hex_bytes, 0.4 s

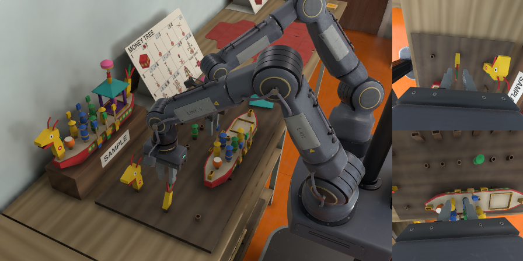R 53 809 961, 0 100 -1, 44 1 90, 31. L -81 817 755, 0 100 0, -90 -1 45, 25. Base. Camera 1746, 0 65 76, 100 0 0

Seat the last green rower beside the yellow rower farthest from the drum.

B4EA789AD7E57FE7FFB5E800800800800800800C4F800800800
